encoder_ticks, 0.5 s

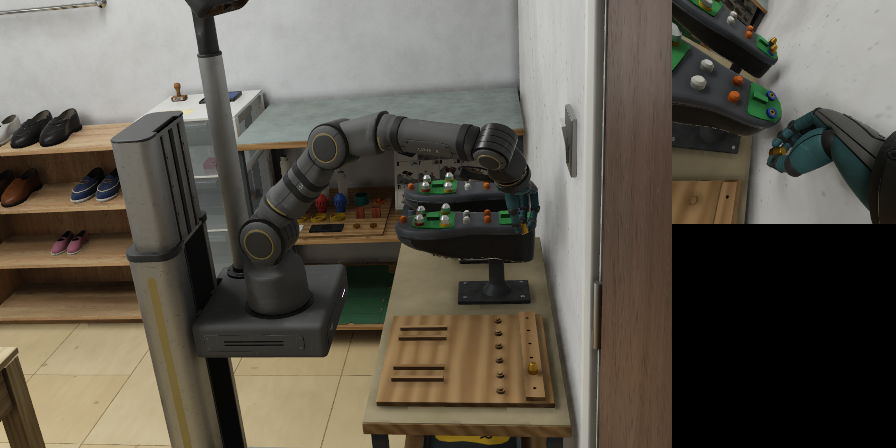R joints 10 34 -13 60 44 80 -83, 569 -51 189, 0 -1 -100, 54 84 -1, 11, tips 13 26 105, 20 49 106, 5 50 105. Torso joints 405. Base. Camera 515 -1448 790, -20 90 -38, 98 17 -11
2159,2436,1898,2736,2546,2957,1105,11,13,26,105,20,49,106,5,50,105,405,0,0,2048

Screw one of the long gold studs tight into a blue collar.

2083,2476,1961,2606,2520,3059,1107,0,13,35,103,19,44,105,5,46,104,405,0,0,2048
